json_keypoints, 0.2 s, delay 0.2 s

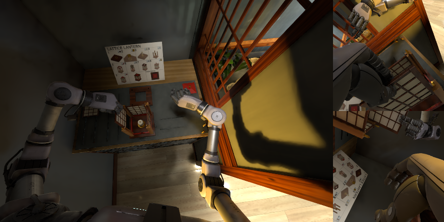R 540 -20 353, 91 36 -22, -34 93 11, 50, tips 15 14 124, 23 79 125, 5 79 125, -11 40 66, -27 38 60. L 386 285 336, 2 -4 -100, -23 97 -5, 0, tips 15 -38 123, 21 -53 125, 5 -53 124, -12 -43 56, -28 -40 50. Base. Camera 216 8 879, 36 5 -93, 13 -99 0
{"right": {"points": [431.0, -63.1, 379.3, 552.0, -53.0, 349.5, 528.2, 12.2, 357.0], "thumb": [15.1, 14.2, 124.3], "index": [23.4, 78.9, 125.4], "middle": [5.0, 79.1, 125.2], "ring": [-11.3, 40.3, 66.1], "little": [-27.0, 37.6, 59.6]}, "left": {"points": [383.3, 289.7, 456.4, 383.5, 294.3, 336.0, 388.1, 274.8, 337.0], "thumb": [14.8, -37.6, 123.0], "index": [20.9, -52.8, 124.9], "middle": [5.0, -52.6, 123.9], "ring": [-11.7, -42.6, 55.9], "little": [-27.8, -40.2, 50.3]}, "base": [0.0, 0.0, 0.000]}

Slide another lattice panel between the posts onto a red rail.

{"right": {"points": [430.7, -63.2, 379.6, 551.6, -53.2, 349.5, 528.0, 11.9, 357.1], "thumb": [15.2, 14.3, 124.3], "index": [23.5, 78.9, 125.4], "middle": [5.0, 78.5, 125.2], "ring": [-11.5, 40.3, 65.3], "little": [-27.2, 37.7, 59.0]}, "left": {"points": [382.9, 289.4, 373.5, 383.2, 294.0, 253.2, 387.8, 274.5, 254.1], "thumb": [18.4, -59.9, 113.8], "index": [20.0, -35.6, 116.3], "middle": [5.0, -39.3, 115.7], "ring": [-11.6, -42.6, 55.8], "little": [-27.3, -39.5, 50.9]}, "base": [0.0, 0.1, 0.000]}
